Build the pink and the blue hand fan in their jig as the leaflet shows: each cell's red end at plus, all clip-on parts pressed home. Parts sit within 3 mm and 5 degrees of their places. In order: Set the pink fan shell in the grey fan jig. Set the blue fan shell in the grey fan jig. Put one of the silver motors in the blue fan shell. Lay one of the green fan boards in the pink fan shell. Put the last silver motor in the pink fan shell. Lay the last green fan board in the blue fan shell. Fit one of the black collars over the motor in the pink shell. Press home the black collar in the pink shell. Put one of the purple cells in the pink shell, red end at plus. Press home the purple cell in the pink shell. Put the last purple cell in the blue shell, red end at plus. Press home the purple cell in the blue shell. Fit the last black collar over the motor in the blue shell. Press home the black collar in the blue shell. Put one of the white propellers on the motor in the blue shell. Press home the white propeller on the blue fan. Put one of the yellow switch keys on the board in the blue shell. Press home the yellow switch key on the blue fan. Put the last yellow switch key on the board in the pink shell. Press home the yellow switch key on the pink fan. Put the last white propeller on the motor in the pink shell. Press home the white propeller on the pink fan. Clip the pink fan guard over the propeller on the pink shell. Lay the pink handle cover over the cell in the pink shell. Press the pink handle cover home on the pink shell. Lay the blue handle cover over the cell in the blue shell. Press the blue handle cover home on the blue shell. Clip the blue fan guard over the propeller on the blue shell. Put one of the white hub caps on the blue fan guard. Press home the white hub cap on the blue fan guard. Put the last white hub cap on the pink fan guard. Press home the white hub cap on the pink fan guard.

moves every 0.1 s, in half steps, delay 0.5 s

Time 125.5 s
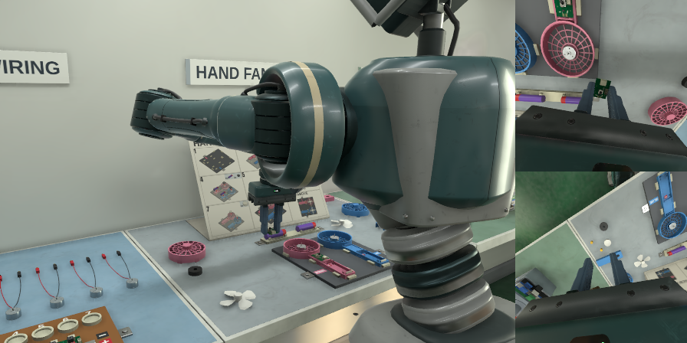C512 R618551515500600499405500469032e681505476 L513593488498600504409500458024e452515446

L602506499500492500500
L590508497500494498500
L572512497
L550514498
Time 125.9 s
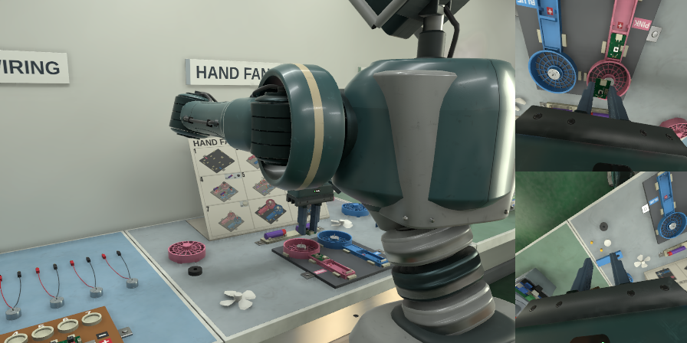C512 R618551515500600499405500469032e681506476 L536593488497600504414500450024e468517459

L528516500
L514512501
L504506500
L500504500
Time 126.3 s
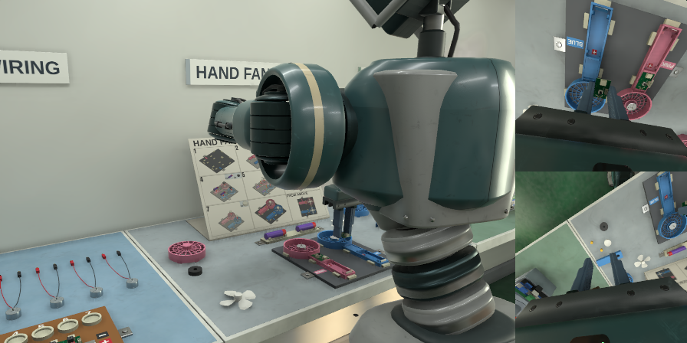C512 R618551515500600499405500469032e681505476 L557594488497600504416500445024e486520468

L500502500
hold
hold
L500504500
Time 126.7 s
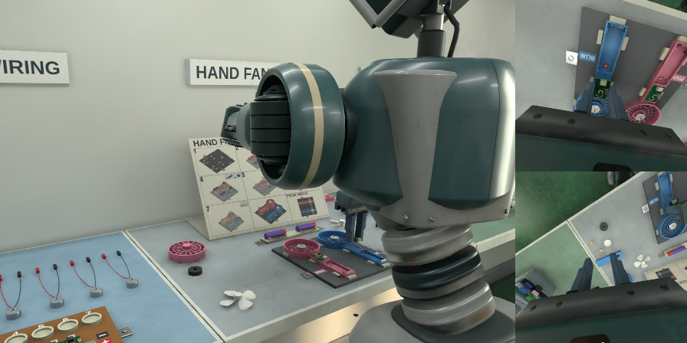C512 R618551515500600499405500469032e681505476 L563597488498600504416500445024e493523470

L500510498498500498500
L500518498
L500520500
L500516500
L500510500
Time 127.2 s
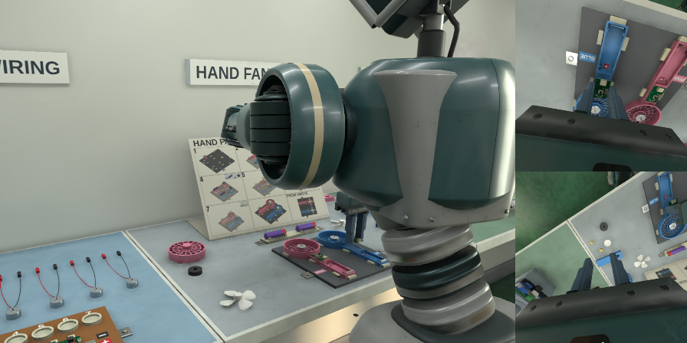C512 R618551515500600499405500469032e681505476 L563597488498600504416500445024e494523470

hold
L500502500
hold
hold
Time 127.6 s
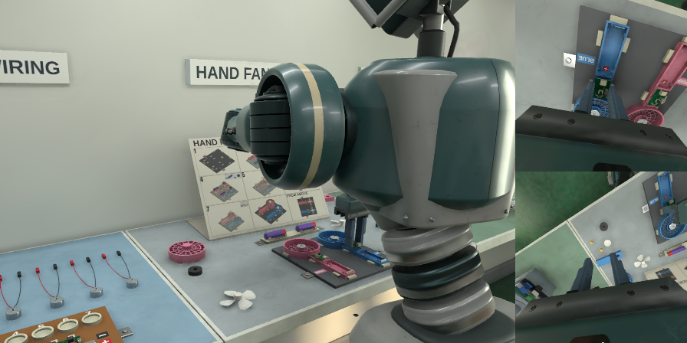C512 R618551515500600499405500469032e681505476 L563600488498600503416501445024e494525469

hold
L500500498
L500498498
L500500500
Le504494502
L500502500
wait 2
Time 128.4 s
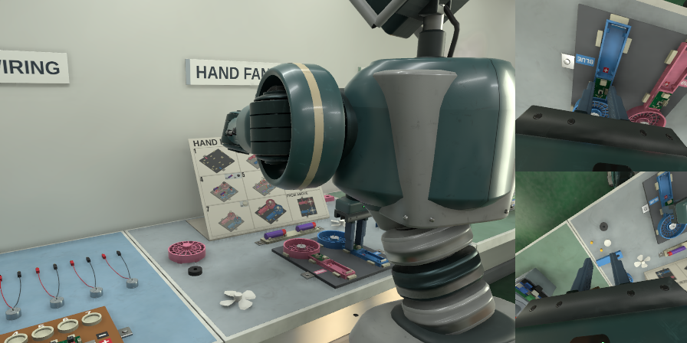C512 R618551515500600499405500469032e681505476 L563602487498600503416501445024e494526469

hold
hold
L498500500
L498498500
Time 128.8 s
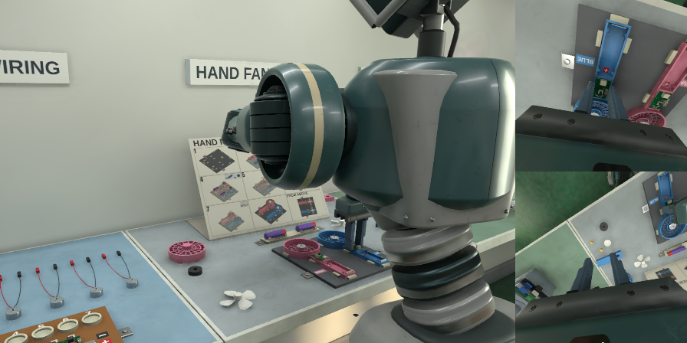C512 R618551515500600499405500469032e681505476 L563602487499600503416501445024e494525469

L500500500
hold
L500502500
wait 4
L500500500500500500524
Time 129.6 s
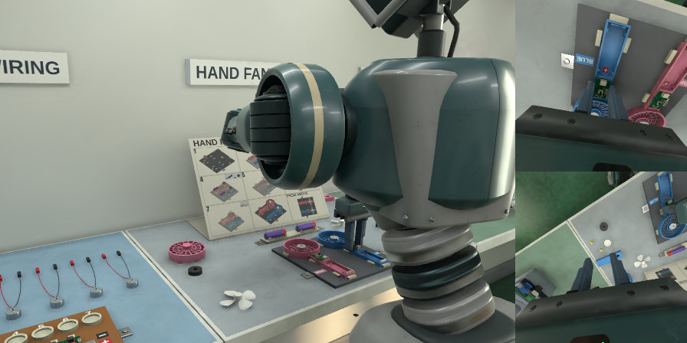C512 R618551515500600499405500469032e681505476 L563602487499600503416501445024e494525469

hold
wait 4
L500490500
L498470498
L475460494500496500500
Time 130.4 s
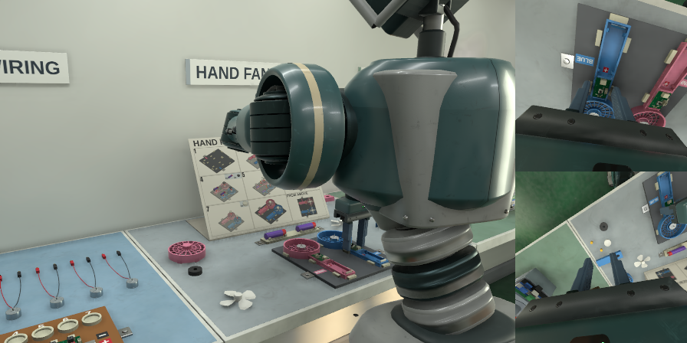C512 R618551515500600499405500469032e681505476 L563602487498600503416501445044e494525469

L441462484500490500500
L414474476500484500500e414476474
L400484473498478500500e407480465
L396492472498476500500e404484455
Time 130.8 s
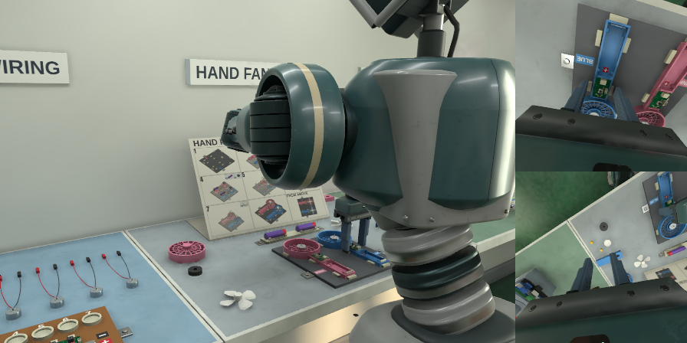C512 R618551515500600499405500469032e681505476 L563601487499600503416501445048e493525469

L394496472498474500500e404490445
L393498470498470500500e407492437
L394500472498470500500e415492430
L396500472498470500500e418492422
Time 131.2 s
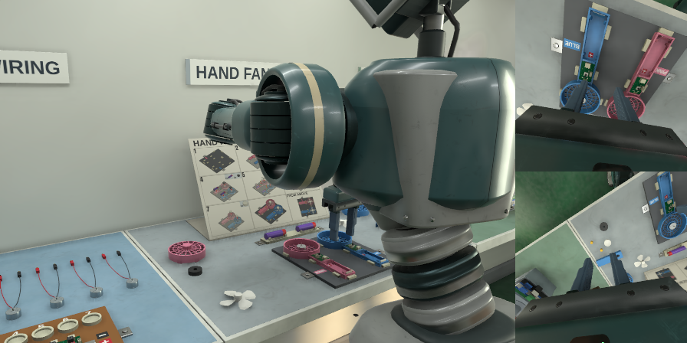C512 R618551515500600499405500469032e681505476 L552593484498600504420501440048e482520466

L396502472498470500500e421494414
L394502472498468498500e427492403
L394500472498470498500
L394500472500472500500
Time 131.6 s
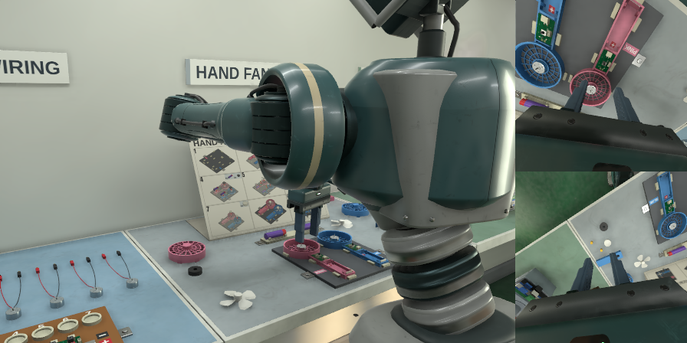C512 R618552515500600499405500469032e681506476 L529592477498600502434500425048e461517454

L391502470500472500500
L398504471498476500500
L400506473498480500500
L414508478500486500500
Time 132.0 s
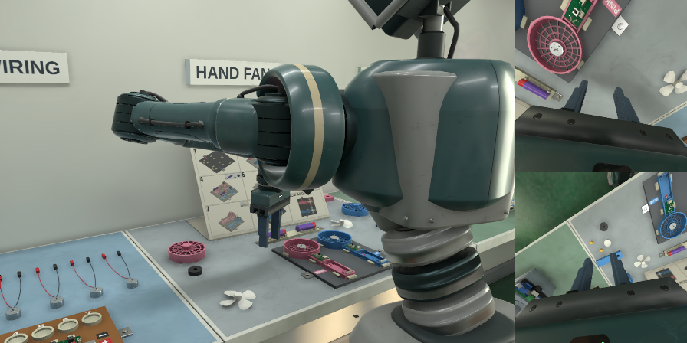C512 R618551515500600499405500469032e681506476 L506592471499600500453500412048e444516434

L430510481500490500500
L453510487500494502500
L473510494
L488508497
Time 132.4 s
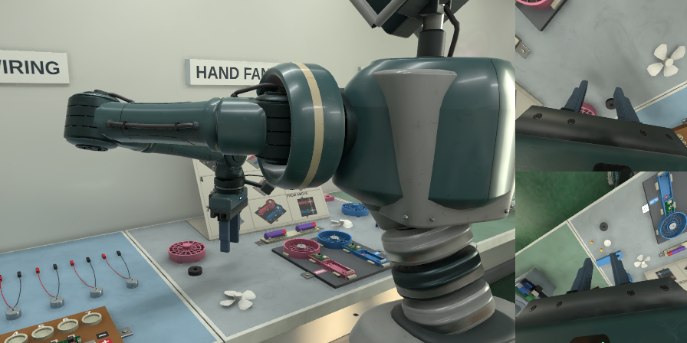C512 R618551515500600499405500469032e681505476 L484592464500600500472500404048e435516411

L496506498
L498502500
hold
hold
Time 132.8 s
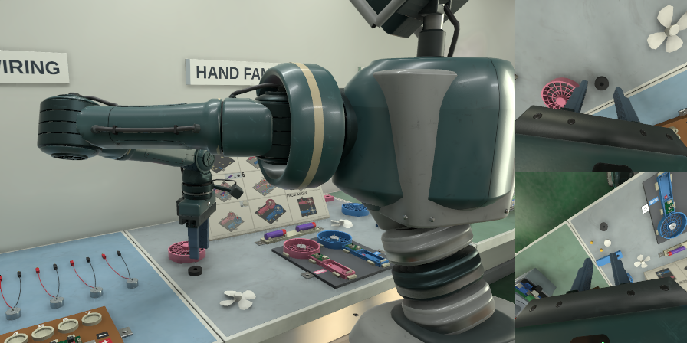C512 R618551515500600499405500469032e681505476 L469594459500600500480500402048e433517397

hold
L500512502
L500524502
L500536500e501502516
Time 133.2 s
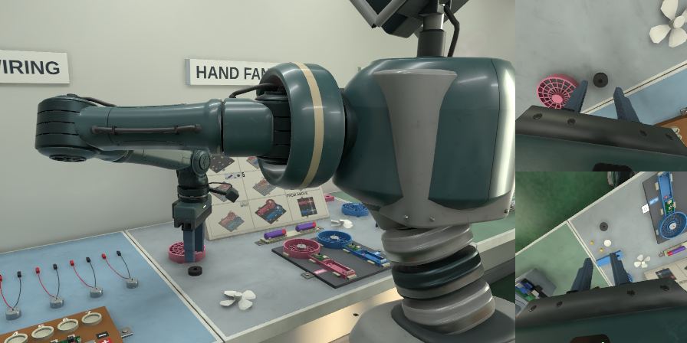C512 R618551515500600499405500469032e681505476 L467596459499600500480500402048e433517396

L498540500
L498532502
L500522500
L500512500
hold
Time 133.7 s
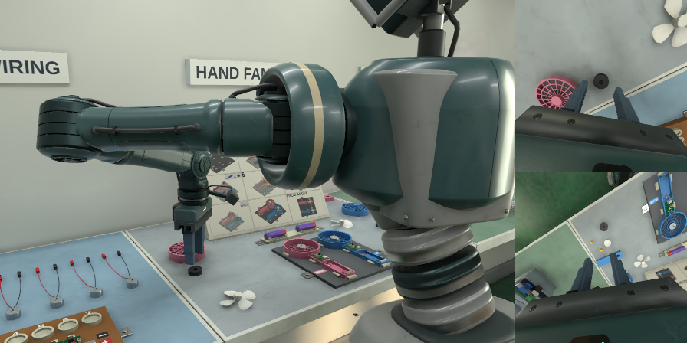C512 R618551515500600499405500469032e681505476 L467598459499600500480500402048e433518397

hold
hold
hold
L500500500500500500480
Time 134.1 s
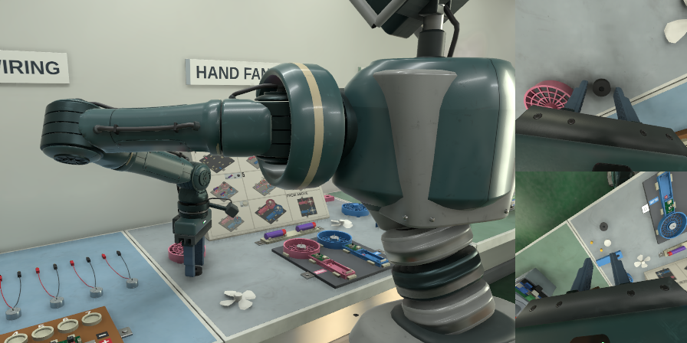C512 R618551515500600499405500469032e681505476 L467605459499600500480500402048e433519400

hold
hold
hold
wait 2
L502490500500502500496
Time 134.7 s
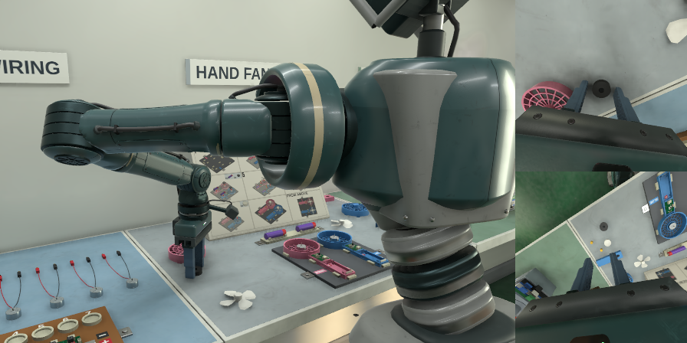C512 R618551515500600499405500469032e681505476 L467606459499600500480500402043e433519400

L504472502
L519456507500508500500
L541448517498516500500
L566452525498524500500
L583464534500530500500
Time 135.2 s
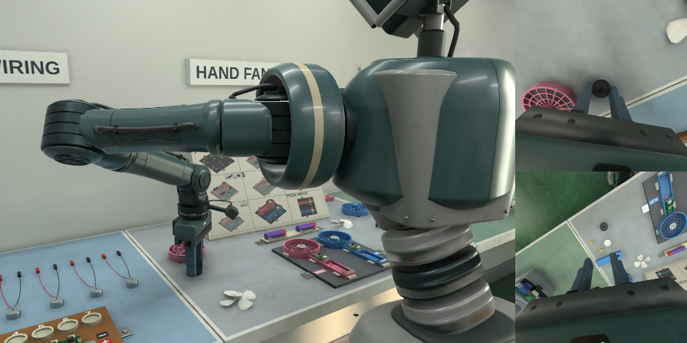C512 R618551515500600499405500469032e681505476 L467606459499600500480500402031e433519400

L591478537500534500500e519490591
L593488537500536500500e531488598
L593494537500538500500e537496598
L593498539500540500500e545502595
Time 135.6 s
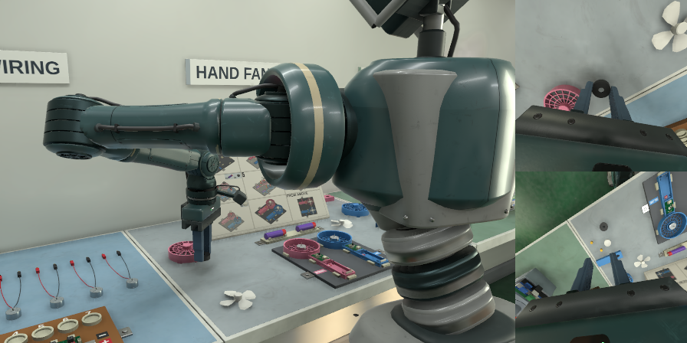C512 R618551515500600499405500469032e681505476 L473596462499600500471500404031e433517402

L595500539500538498500e553502592
L595502537502536498500e558504586
L593504537502534500500e564504580
L589506536502530500500e568504575
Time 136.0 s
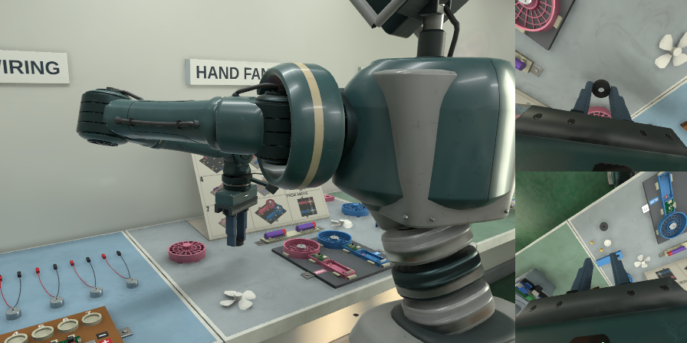C512 R618552515500600499405500469032e681505476 L492592470499600500448499415031e438515421

L577506532500522498500e560506558
L562508526500514498500e549510543
L541510517502508500500
L523510508
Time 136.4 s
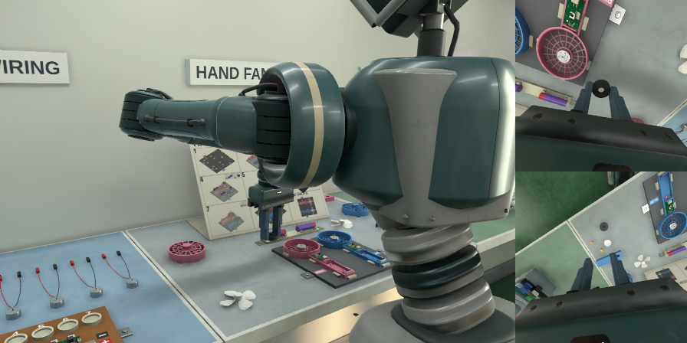C512 R618552515500600499405500469032e681505476 L513592479500600500426500433031e449515441

L510508503
L502506502
L500502502
hold
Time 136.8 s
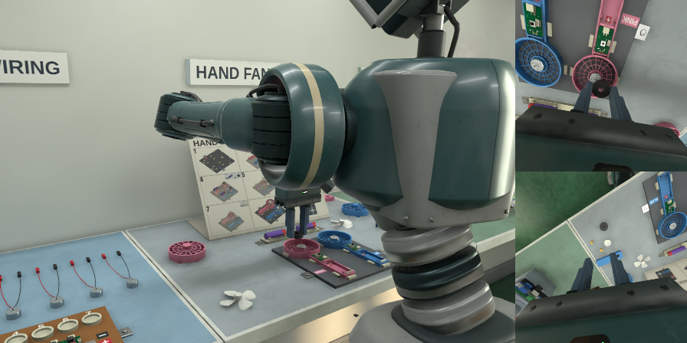C512 R618551515500600499405500469032e681505476 L528594486500600500417500444031e461517454

hold
L500500500
hold
hold
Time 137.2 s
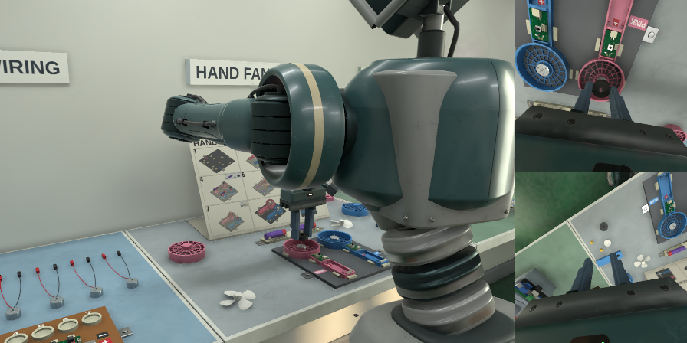C512 R618551515500600499405500469032e681505476 L530595486500600501416500445031e464518457

L500508500
L500516498498500500500
L500522498
L502524500
L502520500
L500514500
L498512500
hold
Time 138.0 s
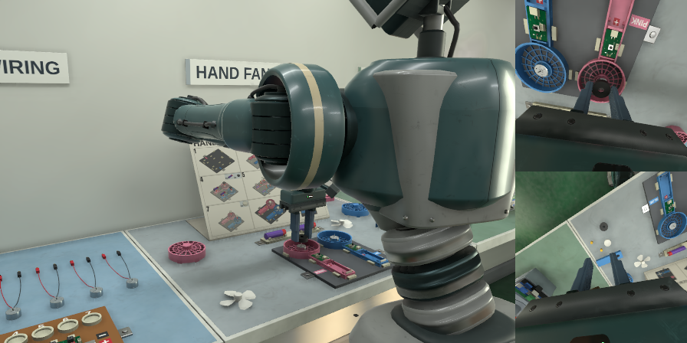C512 R618551515500600499405500469032e681505476 L530597486500600501416500445031e465519457

L500512500500500498500
hold
hold
L498506500
